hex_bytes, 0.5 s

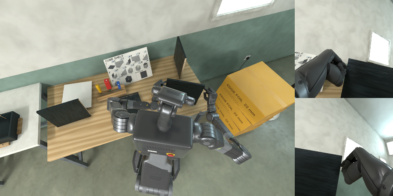R 434 1015 680, -25 21 95, 25 -93 27, 0, tips 21 44 80, 17 51 125, 6 43 75, -10 40 66, -22 39 60. L 131 1015 751, 69 18 71, 41 71 -58, 0, tips 21 -44 80, 17 -50 125, 6 -44 74, -10 -40 67, -22 -39 59. Base. Camera 2033, -1 86 51, 100 2 0

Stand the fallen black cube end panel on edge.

706839775800800800FFF8008008008057E27F580080080080080080080080080073976F7788057F9808FFF800800800800800800800800800800800800800800800800800800
